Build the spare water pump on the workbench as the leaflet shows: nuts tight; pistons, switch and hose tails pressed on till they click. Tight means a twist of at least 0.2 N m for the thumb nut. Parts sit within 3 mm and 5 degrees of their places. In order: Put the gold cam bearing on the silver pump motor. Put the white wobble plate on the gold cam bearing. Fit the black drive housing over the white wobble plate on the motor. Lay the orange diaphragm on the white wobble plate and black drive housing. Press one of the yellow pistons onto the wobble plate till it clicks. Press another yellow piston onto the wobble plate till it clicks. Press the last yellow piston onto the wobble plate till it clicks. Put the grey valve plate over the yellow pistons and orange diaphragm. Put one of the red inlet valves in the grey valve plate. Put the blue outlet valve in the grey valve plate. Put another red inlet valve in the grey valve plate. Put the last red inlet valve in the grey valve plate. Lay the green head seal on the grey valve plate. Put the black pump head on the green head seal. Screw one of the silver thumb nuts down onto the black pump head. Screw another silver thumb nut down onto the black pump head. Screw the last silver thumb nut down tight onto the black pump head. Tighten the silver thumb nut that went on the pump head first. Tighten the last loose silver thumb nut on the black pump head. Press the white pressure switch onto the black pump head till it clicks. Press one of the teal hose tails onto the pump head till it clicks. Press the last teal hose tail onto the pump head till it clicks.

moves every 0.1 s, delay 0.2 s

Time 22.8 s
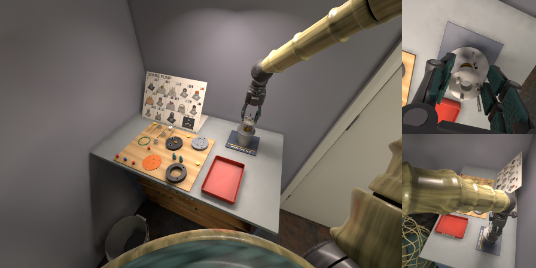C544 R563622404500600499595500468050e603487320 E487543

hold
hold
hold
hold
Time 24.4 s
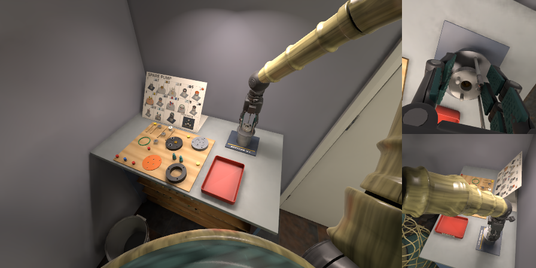C544 R562631404500600500595500468050e601490325 E487543

R500500500500500500510
R500500500500500500506
hold
hold
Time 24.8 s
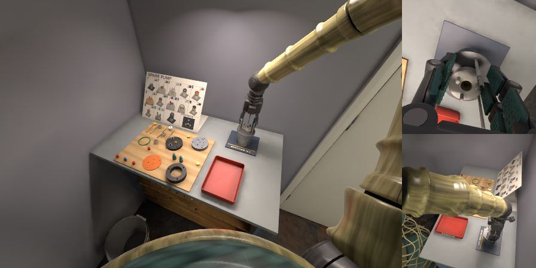C544 R562632404500600500595500468055e601491325 E487543

R499496499
R499490499
R500479500e505493489
R500466500e508489482
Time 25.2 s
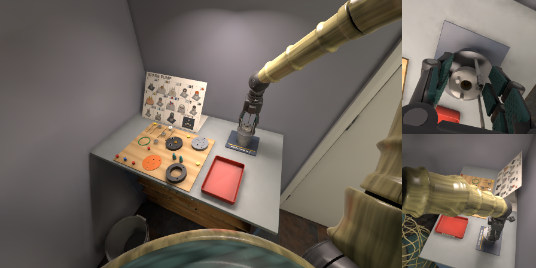C544 R562631404500600500595500468057e601490325 E487543

R493459495e504485478
R481459487500499500500e496481478
R467469479500497500540e487480482
R454484472500496500540e479483489
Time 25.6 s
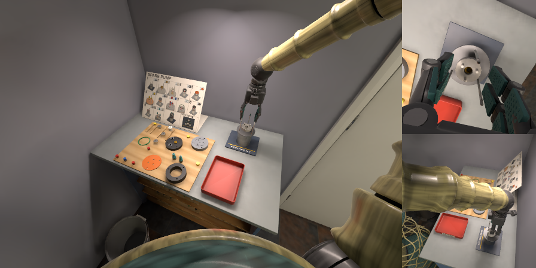C544 R560616402500600501595501468056e603485318 E487543

R449497468499495499540e474486495
R448501467499493500526e473488498
R448505467499492500500e473490500
R451511469500492500500e471494505
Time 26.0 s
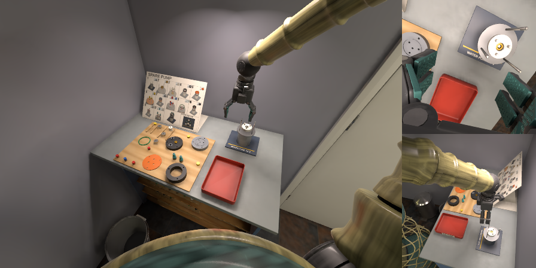C544 R542610390501600501597500474101e595477312 E487543

R453519470500493501500e469497509
R454524472499493501500e467500513
R456527473499493501500e464503515
R457528473500493501500e461504516
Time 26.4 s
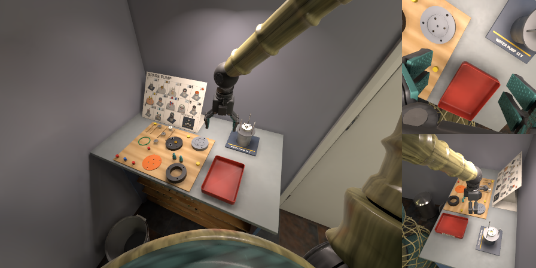C544 R521616377500600501599500485105e581474313 E487543

R457528473500493501500e459505515
R456528473500492501500e456507515
R456528473500493501500e453509513
R457528473500493500500e452509511
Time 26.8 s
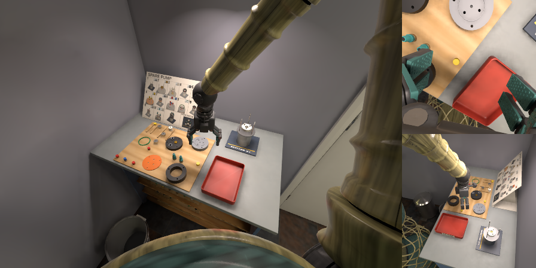C544 R502628365500600500600500496105e563475319 E487543

R458528473499494500500e450511509
R459526475500495501500e451511506
R464523478500496501500e456511504
R471519482500497501500
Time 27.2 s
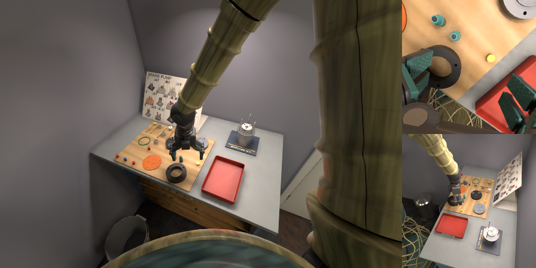C544 R484640354501600500600499506105e542478324 E487543

R479514487500498501500
R486508492
R493504495
hold
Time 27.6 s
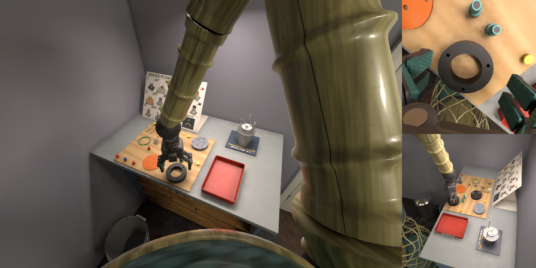C544 R473647347501600500600499510105e525482324 E487543

hold
R500500500
hold
R499500500
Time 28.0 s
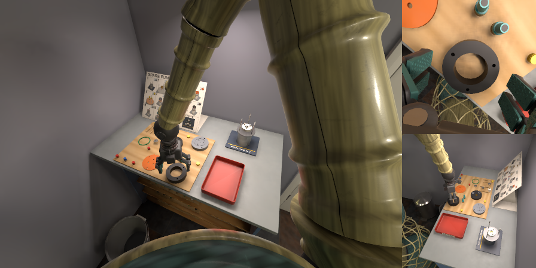C544 R472648346500600500600500510105e522483324 E487543

R499501500500499500500
R501504500500497500500
R502509501500495500500
R501514501500494500500
R501517501500494500500
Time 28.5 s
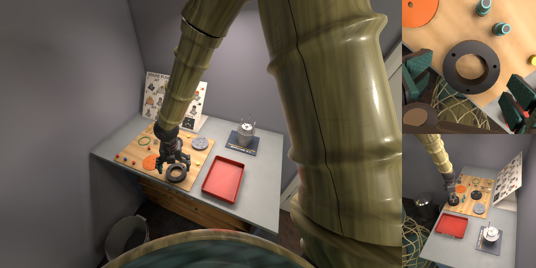C544 R472649346500600500599500512105e522483325 E487543

R501515500
R500509500500499500500
R500503500
hold
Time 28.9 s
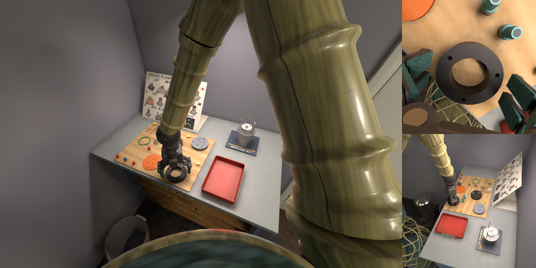C544 R472655346500600500598500519105e519487328 E487543

R501500500500500500481
R500500500
hold
hold
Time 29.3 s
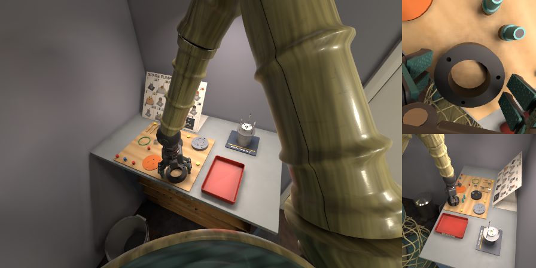C544 R472656346500600500598500519104e518488328 E487543

hold
hold
R500494499
R500487499
R501474500e523486493
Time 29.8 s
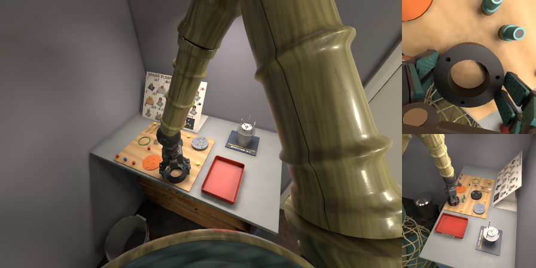C544 R472656346500600500598500519094e518488328 E487543

R504463503500501500500e535481491
R517459510500506500500e545480490
R530461518500511500500e551480488
R539466524499516500500
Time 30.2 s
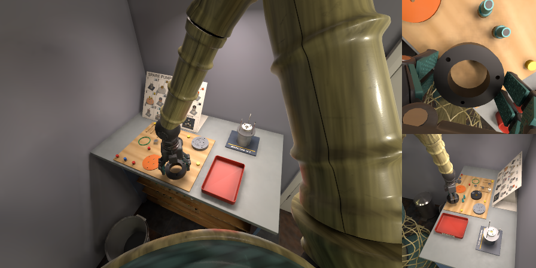C544 R473646347500600500598500519094e527482325 E487543

R544471527499520500500
R546474527500524500500
R546474527500527499500e534487482
R545473528500528499500e530488482
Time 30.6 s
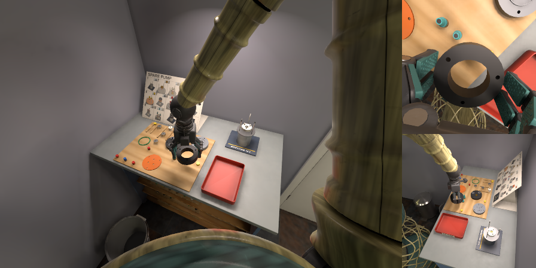C544 R489631356499600500600501496094e548475320 E487543

R546474528500529499500e525489481
R546474528500530499500e521490481
R546474528500530499500
R545477528500529499500
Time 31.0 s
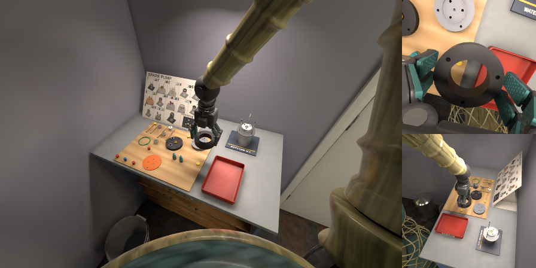C544 R508620368499600499590500456094e563470312 E487543

R544481527500527499500
R541488525500525499500e507498494
R539494524501524499500e505501500
R538499524501522499500
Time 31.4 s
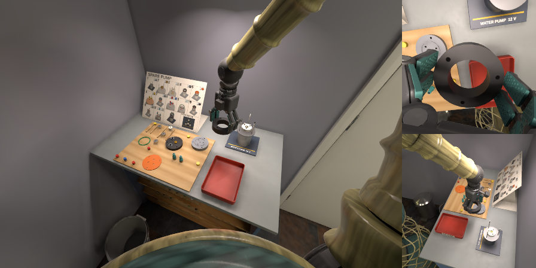C544 R528610380499600499564500423094e570467306 E487543

R537501523500519499500
R537502523500517500500
R536503522501514500500
R532502519501511499500e508507509
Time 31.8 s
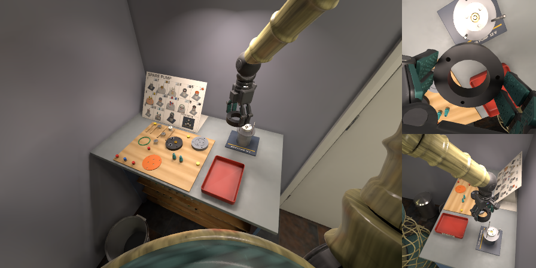C544 R545609390499600499535500406094e573468307 E487543

R526501515500509499500
R517501510500506499500
R509500506
R503500503
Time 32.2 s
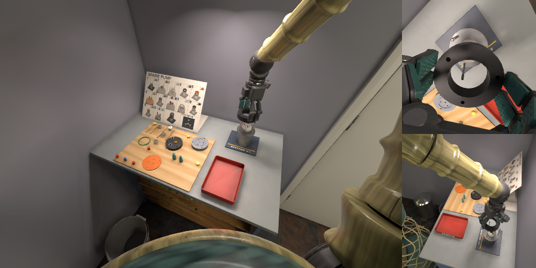C544 R559610398499600499518500402094e576471311 E487543

hold
hold
hold
R500502499500501500500
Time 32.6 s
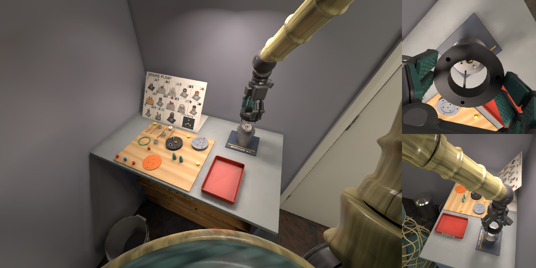C544 R561610400500600500516500401094e577472312 E487543

R500506499
R500508499
R500508500
R500510500
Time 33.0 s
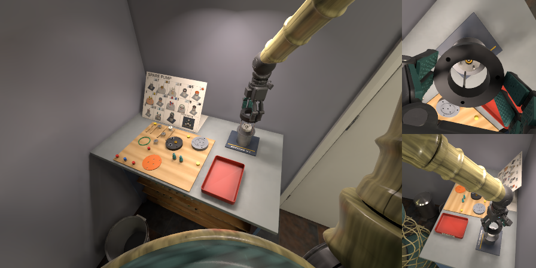C544 R561612400500600500515500401094e577472313 E487543

R500514499
R500519499
R499521500
R499523500e500510514
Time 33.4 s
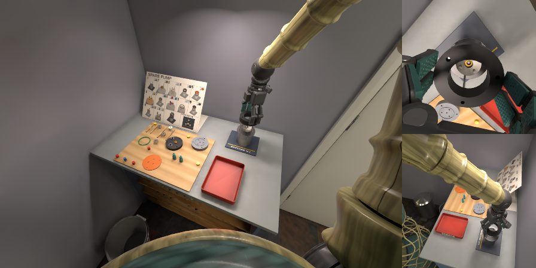C544 R562618400500600500515500401094e576474316 E487543

R500523500e501511514
R500521499e500510513
R500518499
R500513500
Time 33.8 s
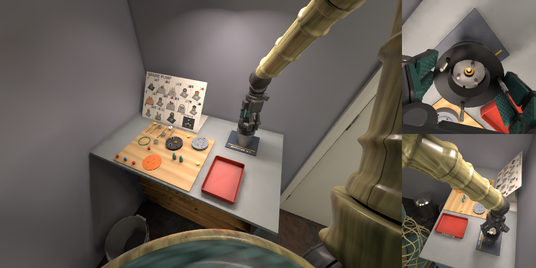C544 R562628400500600499515499401094e575478322 E487543

R500508500
hold
R499500499
hold
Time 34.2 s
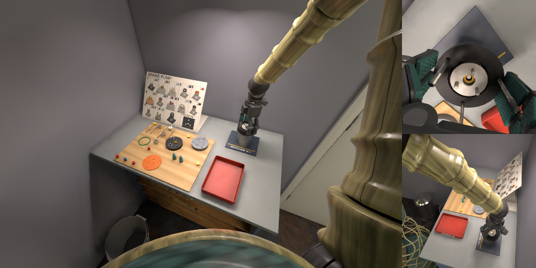C544 R562633400500600500515500401094e575481326 E487543

hold
R500500500500500500510
R500500500500500500507
hold
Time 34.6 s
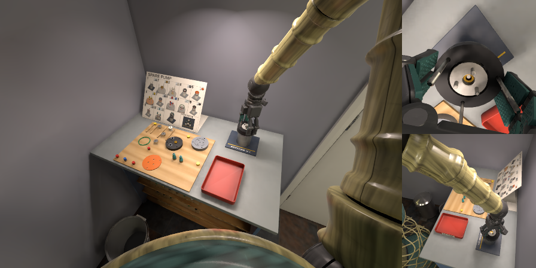C544 R561633400500600500515500401094e575481326 E487543

hold
R500498500
R500493500
R500486500
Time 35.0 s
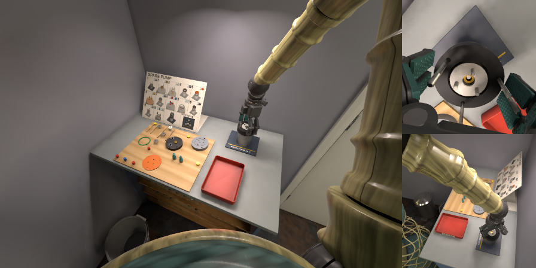C544 R562633400500600500515500401101e575481326 E487543

R499474499
R498463498e503484477
R491455497500499500500e501481473
R481455494500497500503e495481473
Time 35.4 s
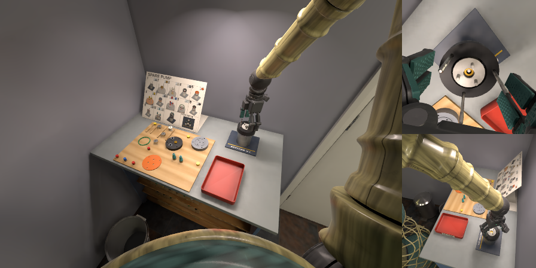C544 R561625400500600500515500401101e575478322 E487543

R464471489500494500500e485485481
R448489485500492500500e477491492
R441499484499489499500e473494497
R442502483499487500500e474497499
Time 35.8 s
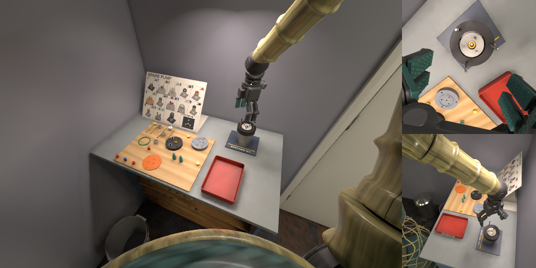C544 R550610397500600500521500402104e573471311 E487543

R443506483500486501500e477500502
R445510483500486501500e478502506
R448516484500486500500e477505510
R449520486500486500500
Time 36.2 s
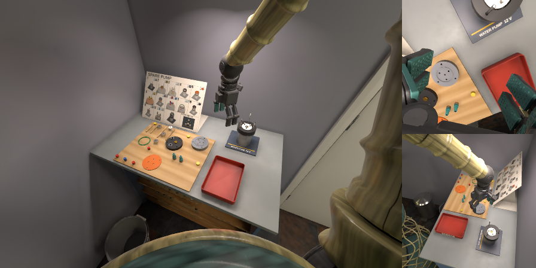C544 R526611389500600500539500408104e561469311 E487543

R449522486500485501500
R450522485500485501500
R451522485500485501500
R450522485500485501500e474514515
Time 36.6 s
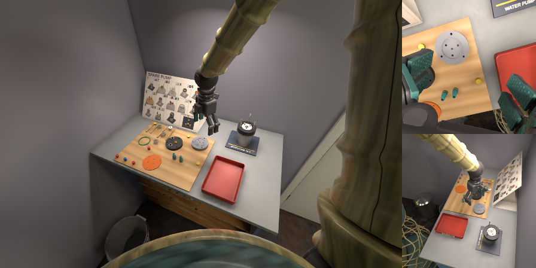C544 R504620383501600500558500419104e549471315 E487543

R450522486500485501500e474515515
R450522486500485501500e470515514
R450521486500485500500e468516512
R450522485500486500500e467517511
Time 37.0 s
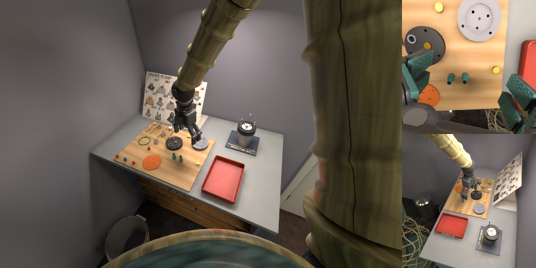C544 R482629377501600500575500434104e535477320 E487543

R451522485500487501500e466518509
R451521486500488501500e466518507
R453521486500490501500
R456519487500492501500
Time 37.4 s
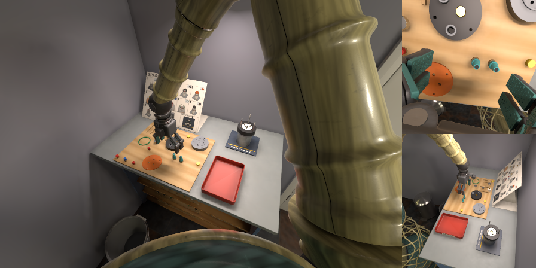C544 R461639370501600500587499450104e520484325 E487543

R464516490500493501500
R472512491500495501500
R482508494
R489505496500499500500
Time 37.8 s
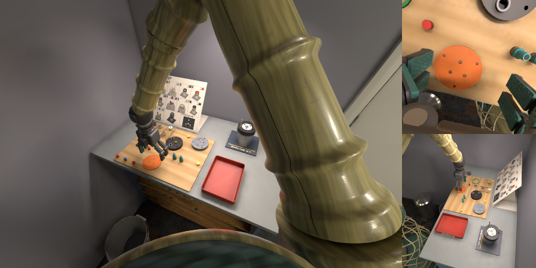C544 R444647365501600500592499461104e506492327 E487543

R495502499500499500500
hold
hold
hold
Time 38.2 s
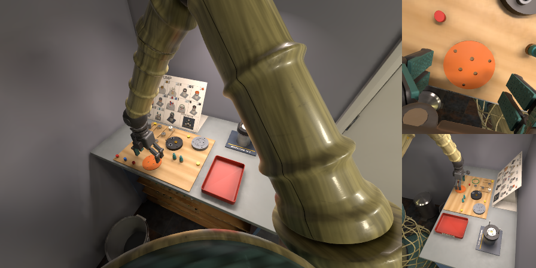C544 R440649364501600500593499463104e502495326 E487543

hold
hold
R500506499500499500500
R500513499500498500500
R499522499500498500500e493514509
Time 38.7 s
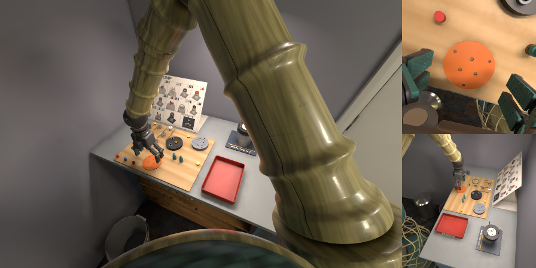C544 R440649364500600500593500463104e502494326 E487543

R499526499500498500500e491516510
R500522499500498500500e491513507
R500513500e494508504
Re498504502
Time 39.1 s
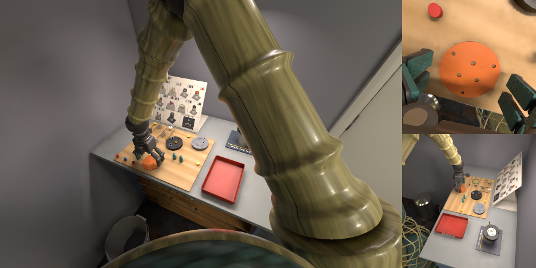C544 R439657363500600499594499466104e499500330 E487543

R500501500
hold
R500500500500500500488
hold
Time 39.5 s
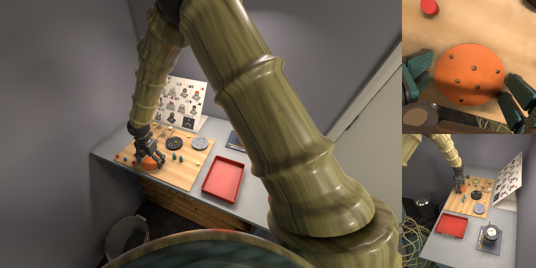C544 R439660364500600500594500467104e497502331 E487543

hold
hold
hold
hold
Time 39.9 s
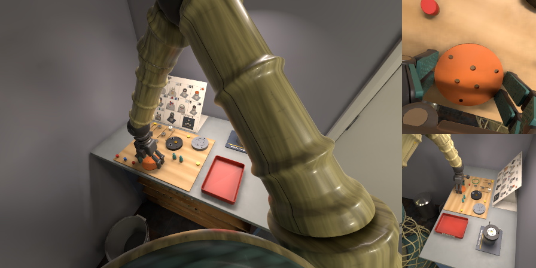C544 R439660364500600500594500467094e497502331 E487543

R500495500
R500488500
R501475500
R504465500500499500500
R518460505500492500500
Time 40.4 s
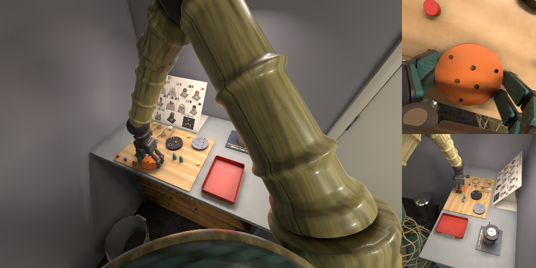C544 R439658363500600500594500467093e498500330 E487543

R534463510500483500500e551477505
R546470514500475500500e564483512
R552477516500470500500
R554480516499466499500
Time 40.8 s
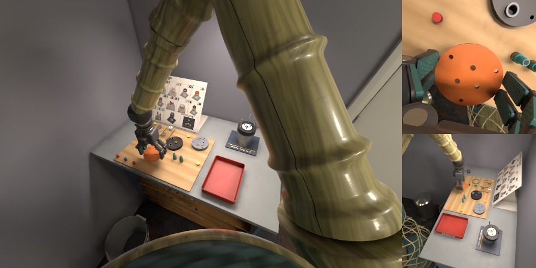C544 R447642366500600500598500479093e513490328 E487543

R553480515500462499500
R553480516500458500500e579505514
R554481516500456499500e583511512
R553481516500455499500
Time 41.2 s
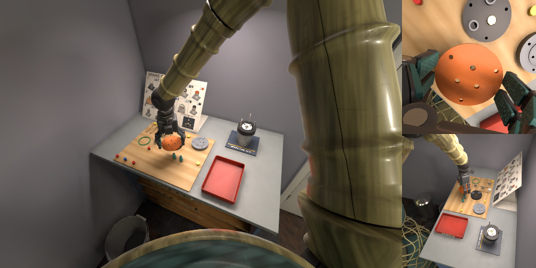C544 R469633372500600500596500529093e543487334 E487543

R551482515500454499500
R550481514500454499500
R550482514500454499500e571523497
R550482515500455499500e568526494
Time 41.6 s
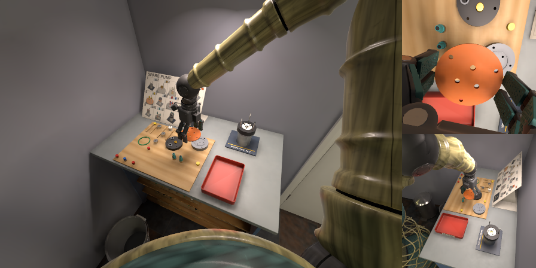C544 R492624379499600500556500583093e578492337 E487543

R551482516500456499500e563526490
R550484515499458499500e557525487
R549486514500460499500e551525486
R547492514500462499500e545525487
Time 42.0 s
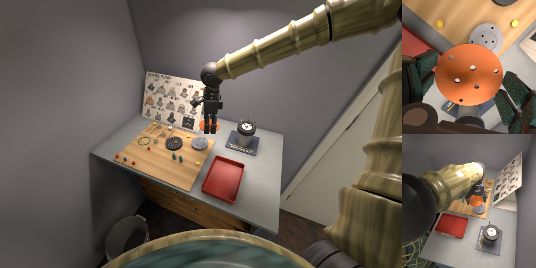C544 R514616386499600501492499600093e608503333 E487543

R544496513500464499500e539525488
R542500513500468499500
R541502512500472499500
R540503511500475499500
